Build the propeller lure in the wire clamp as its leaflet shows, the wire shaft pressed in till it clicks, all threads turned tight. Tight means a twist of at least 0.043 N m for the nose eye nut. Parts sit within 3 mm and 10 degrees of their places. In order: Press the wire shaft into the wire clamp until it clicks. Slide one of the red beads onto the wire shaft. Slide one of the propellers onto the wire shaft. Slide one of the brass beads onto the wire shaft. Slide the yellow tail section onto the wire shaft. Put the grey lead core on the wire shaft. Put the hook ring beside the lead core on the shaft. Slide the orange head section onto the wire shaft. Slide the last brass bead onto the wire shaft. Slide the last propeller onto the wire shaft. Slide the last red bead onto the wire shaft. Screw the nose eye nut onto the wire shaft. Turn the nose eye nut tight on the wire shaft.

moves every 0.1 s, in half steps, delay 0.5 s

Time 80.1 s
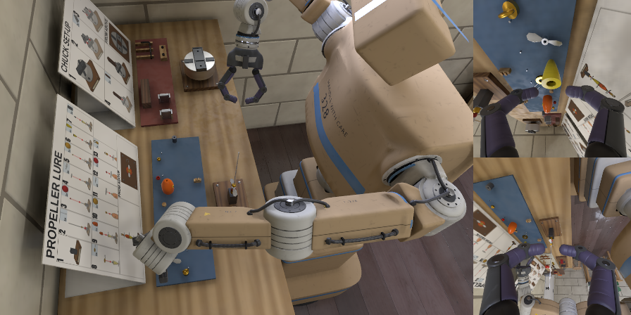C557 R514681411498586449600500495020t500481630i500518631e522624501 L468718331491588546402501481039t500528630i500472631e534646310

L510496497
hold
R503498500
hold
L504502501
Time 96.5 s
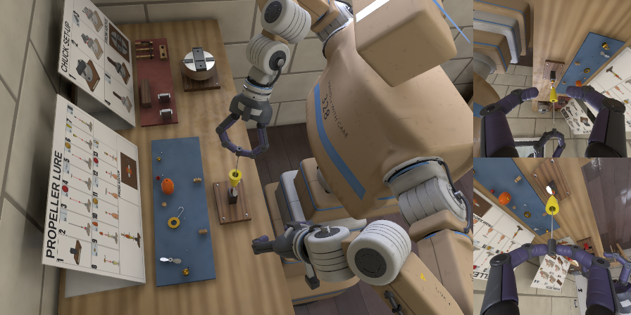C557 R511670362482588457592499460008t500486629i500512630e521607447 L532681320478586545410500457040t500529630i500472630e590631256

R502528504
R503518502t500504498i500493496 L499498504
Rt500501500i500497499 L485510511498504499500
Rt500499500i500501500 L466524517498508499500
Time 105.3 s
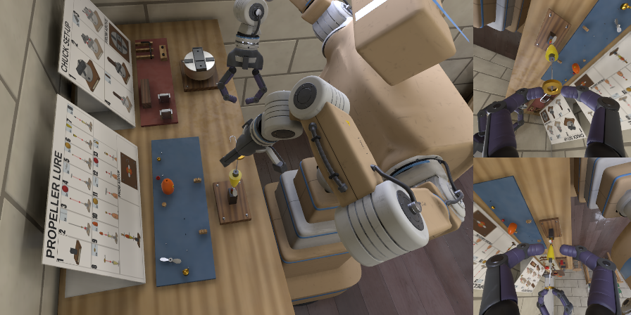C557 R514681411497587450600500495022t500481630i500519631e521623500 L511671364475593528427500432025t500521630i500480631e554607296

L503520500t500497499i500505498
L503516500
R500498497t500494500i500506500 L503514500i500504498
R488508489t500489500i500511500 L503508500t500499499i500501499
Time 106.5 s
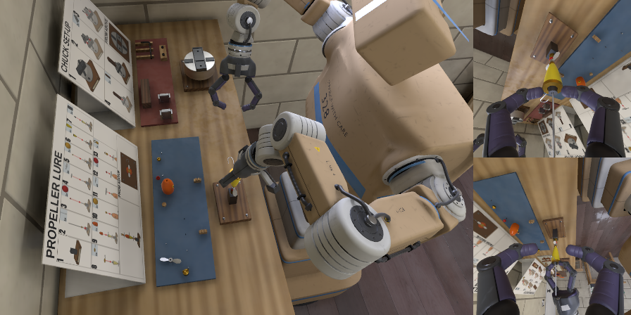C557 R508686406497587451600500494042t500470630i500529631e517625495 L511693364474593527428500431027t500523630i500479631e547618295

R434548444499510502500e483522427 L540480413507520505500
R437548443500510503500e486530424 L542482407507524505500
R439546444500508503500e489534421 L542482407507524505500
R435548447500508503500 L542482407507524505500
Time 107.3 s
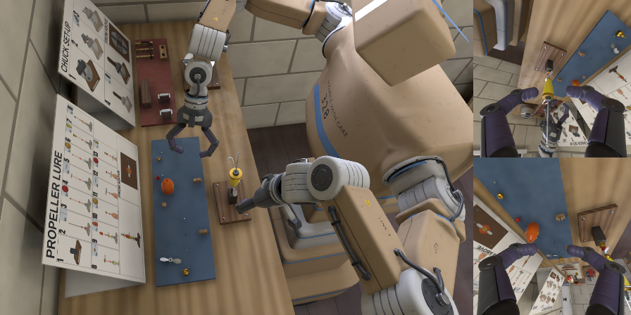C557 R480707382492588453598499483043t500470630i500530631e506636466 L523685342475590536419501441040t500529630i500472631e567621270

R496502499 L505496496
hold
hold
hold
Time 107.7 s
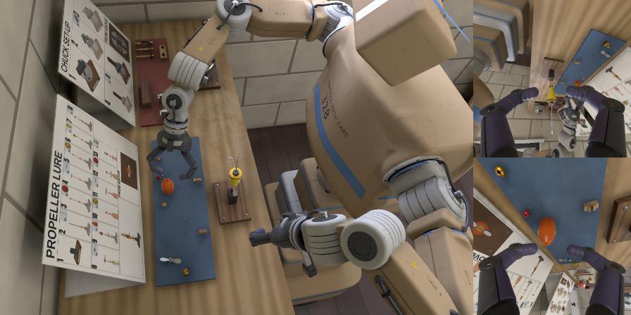C557 R468717371490589455598500478043t500470630i500530631e506642448 L531682323477587544411500454040t500529630i500472631e588630257

hold
hold
L499496504
hold
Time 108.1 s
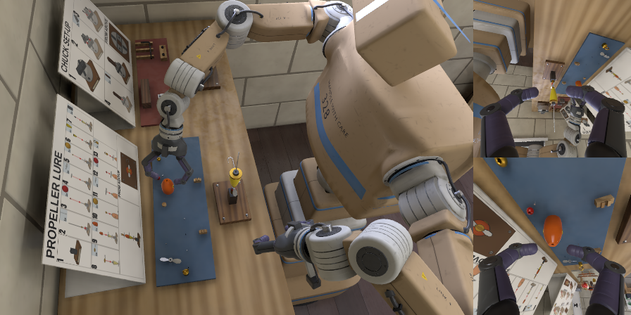C557 R465719370489588455597500477043t500470630i500530631e506644445 L532681320478587545410500457040t500529630i500472631e590631256

hold
hold
R504518505
R504540505
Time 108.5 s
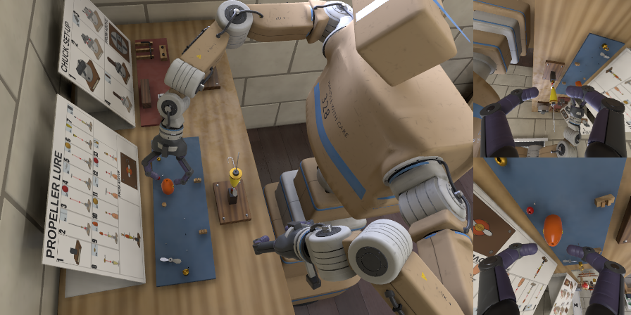C557 R465719369489588455597501477043t500470630i500530631e506644445 L533681320478587545410500457040t500529630i500472631e590631256

R502546504498502499500
R503540502
R505532503500500500500
R503522502
R502512504
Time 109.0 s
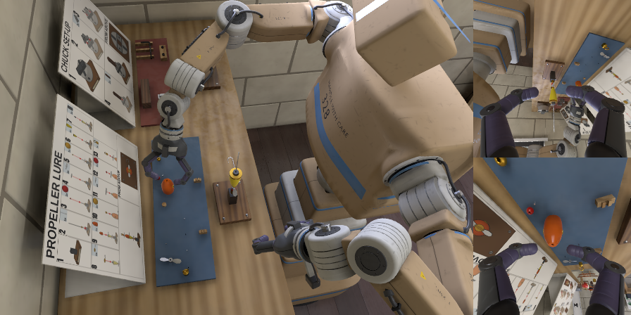C557 R465720370489588455597501477043t500470630i500530631e506645445 L532681320478587545410500457040t500529630i500472631e590631256

hold
hold
Rt500506500i500495500
hold
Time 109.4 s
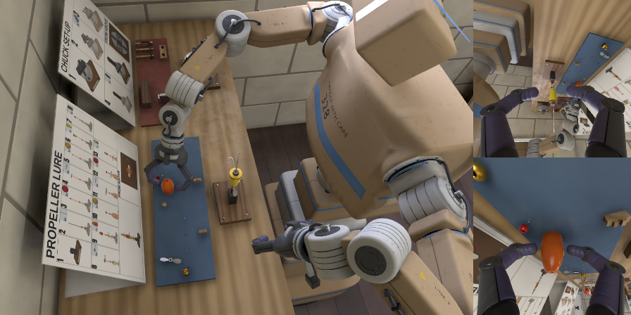C557 R465730370489588454597500476043t500470630i500530631e506651444 L532681320478587545410500457040t500529630i500472631e590631256

Rt500505500i500495500
Rt500503500i500495500
Ri500495500
Rt500499500i500497499
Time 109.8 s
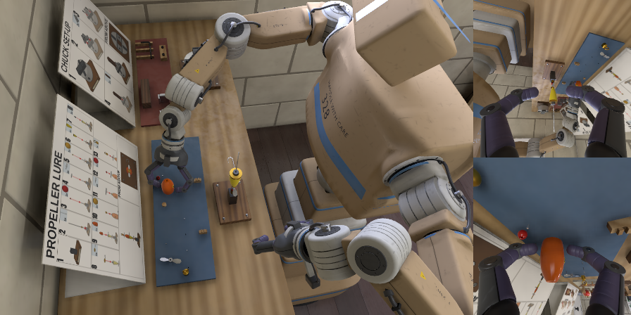C557 R465732370489588454597500477042t500470630i500530631e506652444 L532681320478587545410500457040t500529630i500472631e590631256

Rt500501498i500493496
Rt500505496i500489494
R503496502t500506497
R503486502t500508497i500489496
R503470502
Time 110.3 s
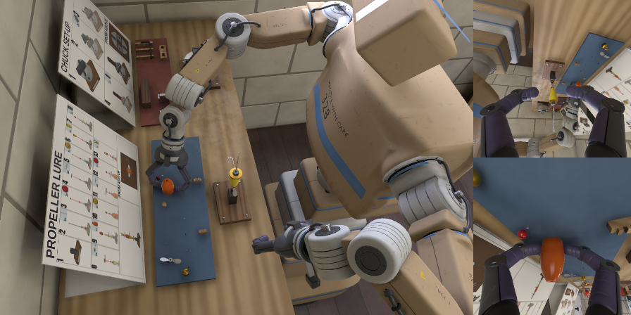C557 R465732370489588454597500476031t500476630i500524631e506652444 L532681320478587545410500457040t500529630i500472631e590631256

R509448501i500489497
R520430499
R534414497i500489496
R545402495
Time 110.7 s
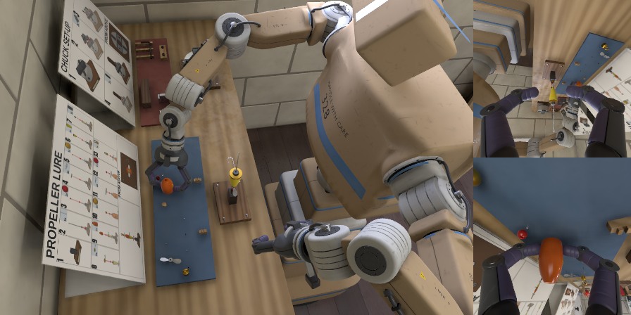C557 R465732370489588454597500477029t500476629i500522629e506652444 L532681320478587545410500457040t500529630i500472631e590631256

R551398494
R551398494e513436506
R551396494e518432503
R553394494
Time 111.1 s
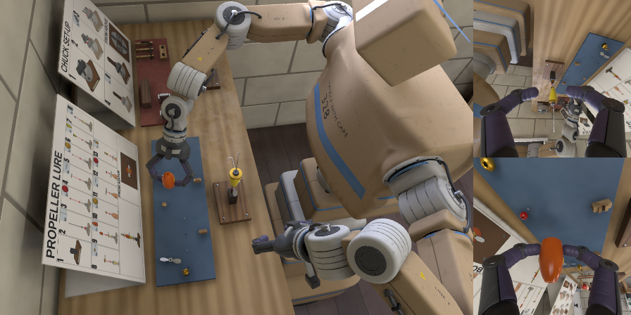C557 R468719369489588454597500476028t500476629i500522630e506646446 L532681320478587545410500457040t500529630i500472631e590631256

R553394494500502497500
R553396494
R555396492
R559404493
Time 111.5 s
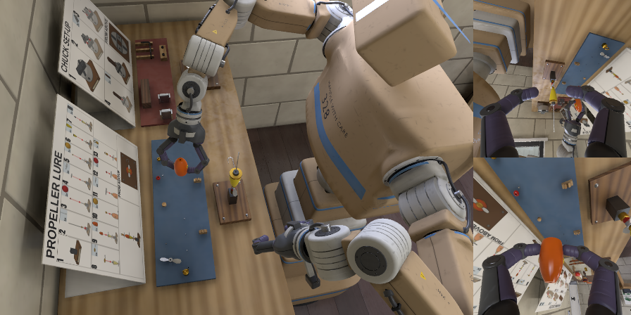C557 R478698368488588454597501476028t500476629i500522630e507633450 L532681320478587545410500457040t500529630i500472631e590631256

R577424488
R592450487e533452492
R583476490e527464492
R563494493500500500500
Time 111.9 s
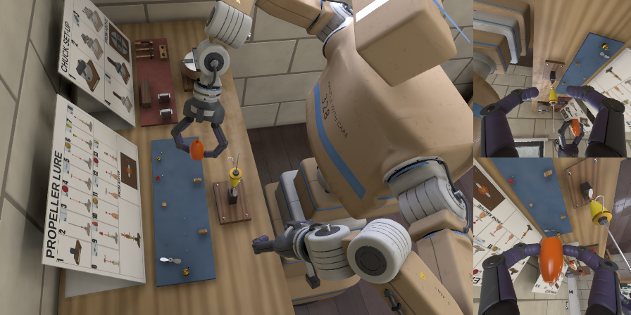C557 R489676366488588454597500475028t500476629i500522630e512619451 L532681320478587545410500457040t500529630i500472631e590631256

R534500497
R512498501
hold
hold
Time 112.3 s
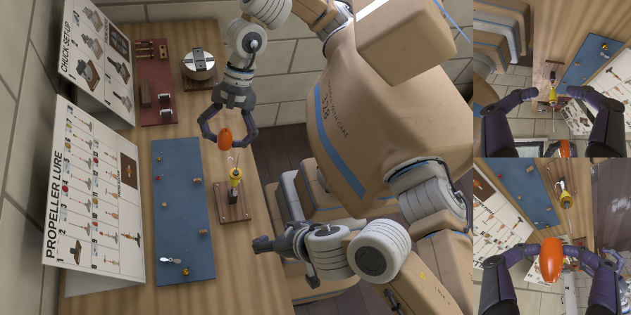C557 R505662363488588454597500475028t500476629i500522630e519608449 L532681320478587545410500457040t500529630i500472631e590631256

R503512502
R505526503500502500500
R505528503
R503522502500502500500
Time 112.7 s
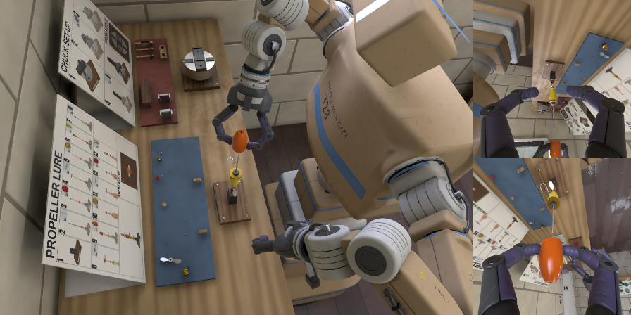C557 R511662363488588454597500475028t500476629i500522630e521606449 L532681320478587545410500457040t500529630i500472631e590631256

R502522504500498500500
R502524504500490500500
R500536503500480500500
R500550503500470500500
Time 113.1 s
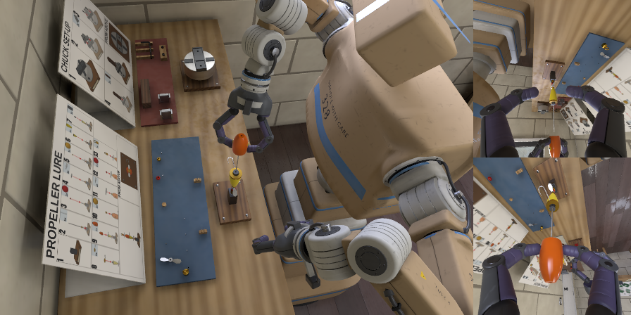C557 R512666363488588454597500474028t500476629i500522630e520608449 L532681320478587545410500457040t500529630i500472631e590631256

R500556503500464500500
R500556503500464500500
R500546503498472499500
R502534504497480500500
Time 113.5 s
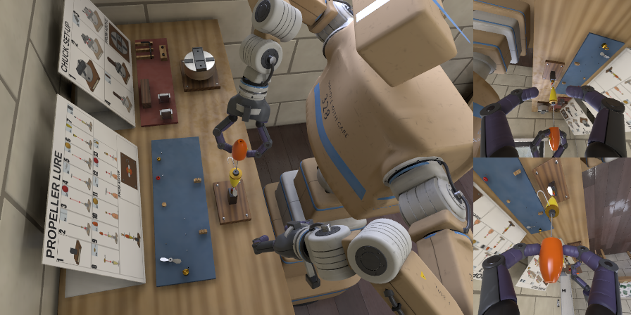C557 R512671363490588454598500479028t500476629i500522630e517611449 L532681320478587545410500457040t500529630i500472631e590631256

R502524504499490502500
R503518502500496500500
R503516502
R502516504t500506498i500491496
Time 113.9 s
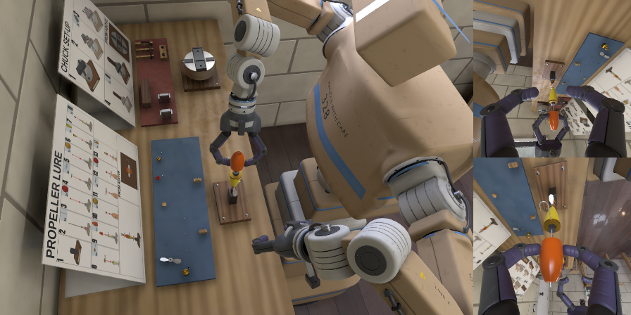C557 R512684363502589454600500504028t500476629i500522630e512619450 L532681320478587545410500457040t500529630i500472631e590631256

R502510504t500502499i500497499
Rt500499500i500501500
Rt500497500i500503500
Rt500495501i500505500
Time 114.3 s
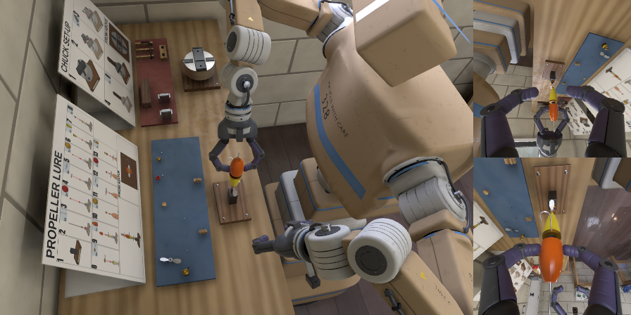C557 R512690363505588453599500511028t500476629i500522630e510623450 L532681320478587545410500457040t500529630i500472631e590631256

Rt500493502i500507500
Rt500496500i500505500
Rt500499500
hold
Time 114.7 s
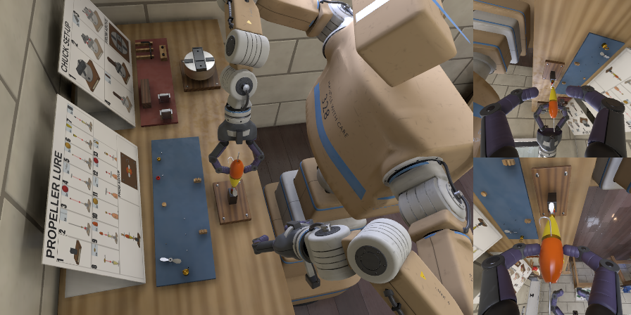C557 R512692363505588453599500511030t500476629i500523630e510625450 L532681320478587545410500457040t500529630i500472631e590631256

hold
R501494506
R499484519
R493474537t500507500i500494500
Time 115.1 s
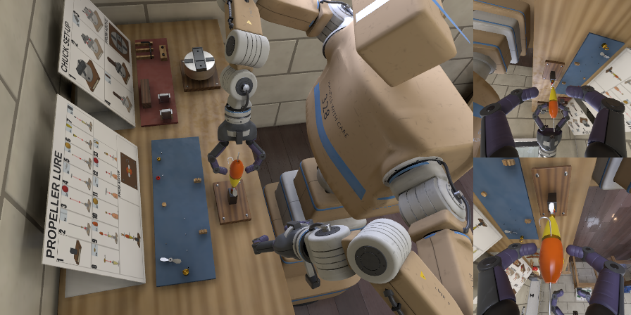C557 R512692363505588453599500511043t500469630i500529630e510625450 L532681320478587545410500457040t500529630i500472631e590631256

R473480549500504500500i500488500
R447492553500506500500e499496543
R425514550500508500500t500502500i500495500e496506537
R414534545500510500500t500501500i500497500
R414550542500512500500t500502500i500499500
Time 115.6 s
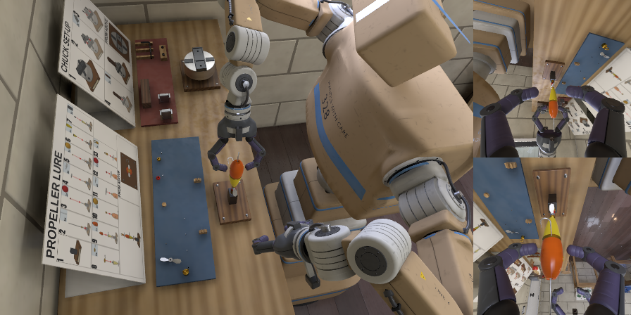C557 R512690365505588453599500511043t500470630i500530630e510624452 L532681320478587545410500457040t500529630i500472631e590631256

R419560541502512501500t500503500
R422566541502512501500t500500499i500499500
R423566539499512502500t500502498i500495498
R425564537499512502500t500501499i500498499
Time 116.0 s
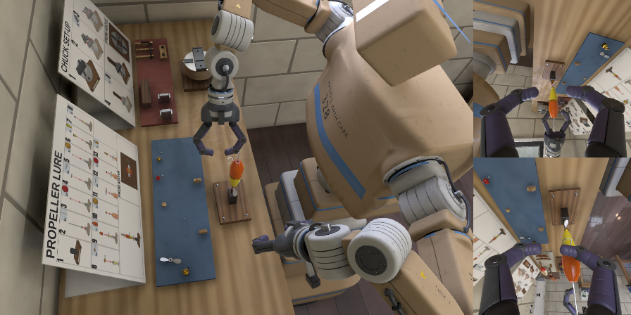C557 R499691375503588453600500506025t500477630i500519631e509624461 L532681320478587545410500457040t500529630i500472631e590631256

R423566539500512503500t500505499i500494498
R425564537500512503500t500502501i500503501
R427562537499510502500
R442550530499508502500
